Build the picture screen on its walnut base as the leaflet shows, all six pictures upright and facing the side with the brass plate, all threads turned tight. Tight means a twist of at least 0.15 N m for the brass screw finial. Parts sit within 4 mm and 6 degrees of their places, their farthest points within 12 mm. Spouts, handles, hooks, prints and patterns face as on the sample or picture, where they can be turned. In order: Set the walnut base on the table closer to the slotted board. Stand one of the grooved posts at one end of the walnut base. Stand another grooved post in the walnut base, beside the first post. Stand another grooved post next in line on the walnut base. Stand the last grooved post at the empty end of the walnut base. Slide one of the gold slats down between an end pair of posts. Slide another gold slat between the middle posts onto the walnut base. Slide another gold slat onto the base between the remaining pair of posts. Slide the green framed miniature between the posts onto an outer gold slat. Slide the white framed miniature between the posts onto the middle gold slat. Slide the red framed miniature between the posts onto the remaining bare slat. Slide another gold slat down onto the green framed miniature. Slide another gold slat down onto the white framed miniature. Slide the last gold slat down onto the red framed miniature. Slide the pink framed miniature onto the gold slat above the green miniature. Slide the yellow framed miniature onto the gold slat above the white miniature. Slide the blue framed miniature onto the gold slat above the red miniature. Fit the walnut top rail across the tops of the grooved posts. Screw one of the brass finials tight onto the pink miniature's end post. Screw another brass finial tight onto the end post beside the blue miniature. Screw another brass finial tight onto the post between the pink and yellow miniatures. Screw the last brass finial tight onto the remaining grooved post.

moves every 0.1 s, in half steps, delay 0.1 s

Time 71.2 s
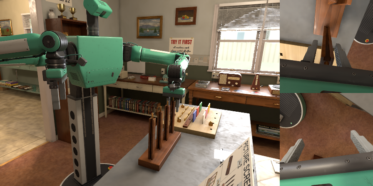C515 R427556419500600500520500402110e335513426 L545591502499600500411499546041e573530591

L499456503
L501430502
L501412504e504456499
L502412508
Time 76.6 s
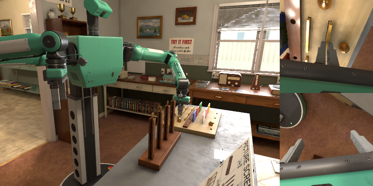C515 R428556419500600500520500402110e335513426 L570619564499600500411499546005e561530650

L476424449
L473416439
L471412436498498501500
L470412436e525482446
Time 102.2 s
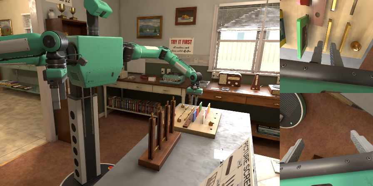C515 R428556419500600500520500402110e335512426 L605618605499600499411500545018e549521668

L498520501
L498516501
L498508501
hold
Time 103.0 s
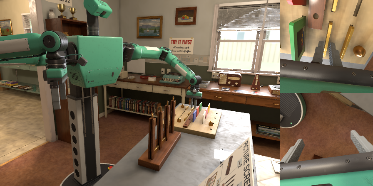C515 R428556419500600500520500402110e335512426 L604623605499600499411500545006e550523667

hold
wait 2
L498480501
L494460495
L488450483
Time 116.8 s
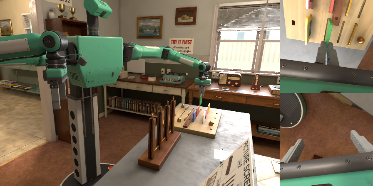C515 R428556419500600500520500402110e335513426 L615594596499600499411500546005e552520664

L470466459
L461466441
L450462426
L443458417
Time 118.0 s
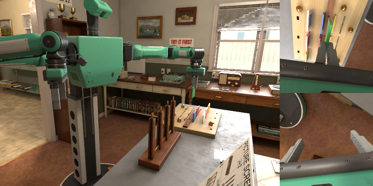C515 R428556419500600500520500402110e335513426 L586570553499600499411500546005e565519644

L442456415e530486421
L442456415e525482419
L442454415e523482411
L442456415e519486406
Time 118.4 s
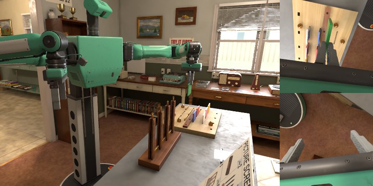C515 R428556419500600500520500402110e335513426 L574560534500600499411500546005e571517627

L442462414e514484405
L441470412e509482403
L439480412
L438490410
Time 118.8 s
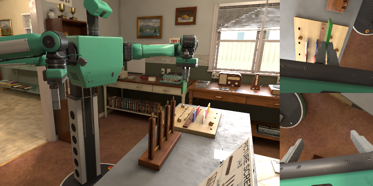C515 R428556419500600500520500402110e335513426 L562553516500600500411500546005e574513607

L438496410
L438498410498498501500
L438498410e482496397
L438498410e475492395
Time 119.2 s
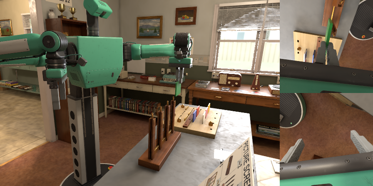C515 R427556419500600500520500402110e335514426 L549551496499600500411499545005e573512586

L438500410e470494398
L437500411e465498400
L438498410e459496402
L440498414e454496406
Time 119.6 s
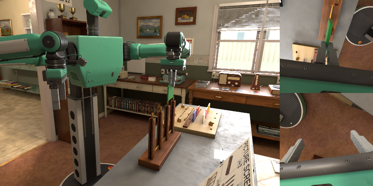C515 R427556419500600500520500402110e335513426 L534552474499600500411499545005e564510559

L444498421e452494414
L451498429e454498426
L461502443e458498438
Re506498498 L470506457
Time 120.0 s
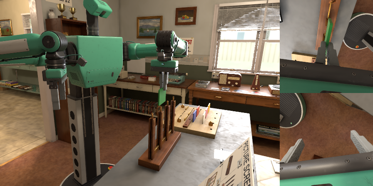C515 R427556419500600500520500402110e335513426 L523552457499600500411500545005e555509543

L479506473500500500500
L486506483
L494506494
hold
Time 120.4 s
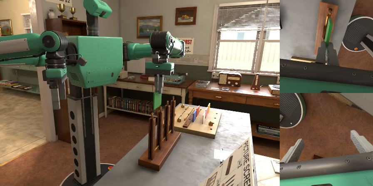C515 R427556419500600500520500402110e335513426 L519553451500600500411499545005e551509539

hold
L499498504
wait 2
L502498506
hold
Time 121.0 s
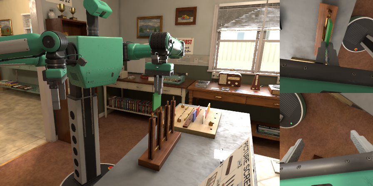C515 R427556419500600500520500402110e335513426 L519554451500600500411500545005e551509538

L502498506
hold
hold
hold
L499516503
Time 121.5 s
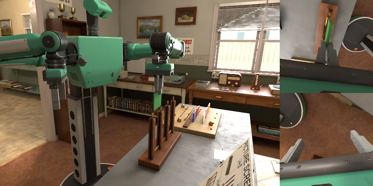C515 R427556419500600500520500402110e335513426 L519554451500600500411500545005e551509539

L499534503
L501538502
L501528502498502501500
L499524504
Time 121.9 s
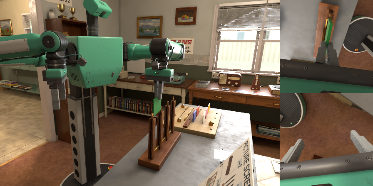C515 R427556419500600500520500402110e335513426 L519560451499600500411499545005e551513539

L499526504
L499536504
L501548504
L501556504
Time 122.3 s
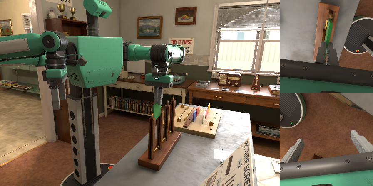C515 R427556419500600500520500402110e335513426 L519567451499600500411500546005e552516539

L501556504
L499552504e497522499
L499548504
L499546503
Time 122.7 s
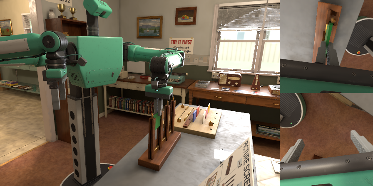C515 R427556419500600500520500402110e335513426 L519580451499600500411500546005e552523539

L498546501
L498540501
L499540503
L499542504
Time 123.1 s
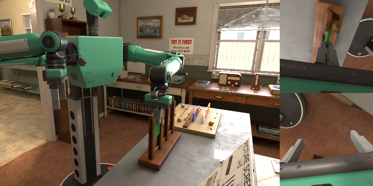C515 R427556419500600500520500402110e335513426 L519589451499600500411499546005e551528539

L502548506
L501548504
L501544504
L499534504
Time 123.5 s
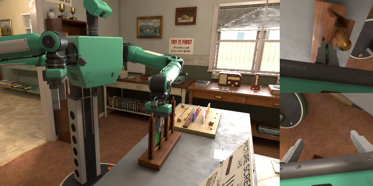C515 R427556419500600500520500402110e335513426 L519599451499600500411499546005e550533539

L499522504500500500510
L499510503500500500509
hold
hold
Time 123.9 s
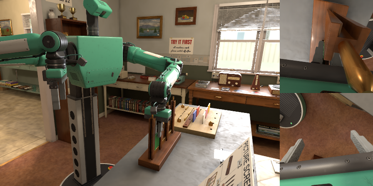C515 R427556419500600500520500402110e335513426 L519604451499600500411499546014e550537539

hold
hold
L501476504e501482496
L501450502
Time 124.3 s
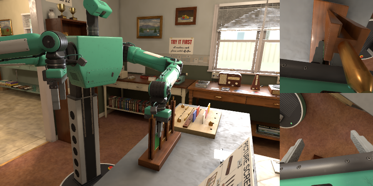C515 R427556419500600500520500402110e335513426 L519602451499600500411499546014e550535539

L501422502
L499406503
L499394503
L499392504500500500506e503444497
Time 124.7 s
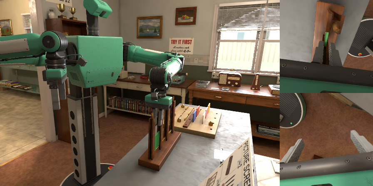C515 R427556419500600500520500402110e335512426 L519587451499600500411500546014e551529539

L507404510e504450501
Re503504497 L514424517e509460510
L522452529
L533474540
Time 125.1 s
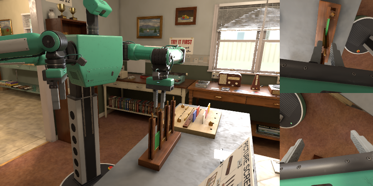C515 R427557419500600500520500402110e335513426 L522568454500600500411500546020e554517542

L548486554
L563496573
L572498584e548502581
L576498587e545498589
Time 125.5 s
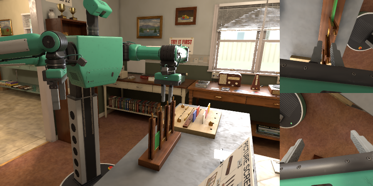C515 R427556419500600500520500402110e335513426 L532566465499600500411500546020e561517552

L577498587e539500591
L577500587e532502590
L576504587e529504592
L576508587e522508592
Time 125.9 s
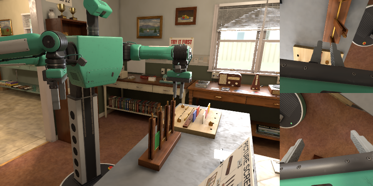C515 R427556419500600500520500402110e335513426 L549566483499600499411500546020e570517572

L575522586e517512589
L572534582
L569546581
L569550581
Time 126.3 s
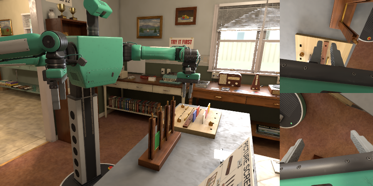C515 R427556419500600500520500402110e335513426 L564572500499600499411499546020e574519591

L569550581
L569550579e497516570
L569550579e494512569
L568550577e492510563
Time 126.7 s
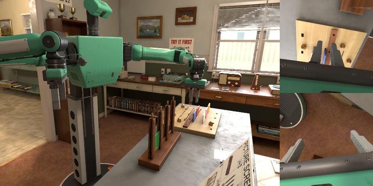C515 R428556419500600500520500402110e335513426 L581585519499600499411499546020e573524612

L569550579
L566548578
L566548576
L560544571
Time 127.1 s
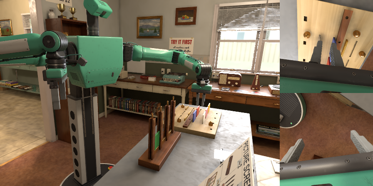C515 R428556419500600500520500402110e335513426 L593594533499600499411499546020e572526622

L553536561
L543530550
L528520535
L517512522
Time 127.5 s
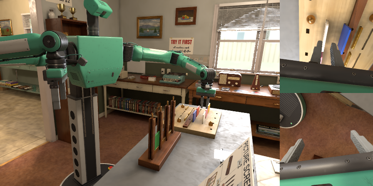C515 R428556419500600500520500402110e335513426 L604602544498600499411499546020e570529629

L508504512
hold
hold
hold
hold
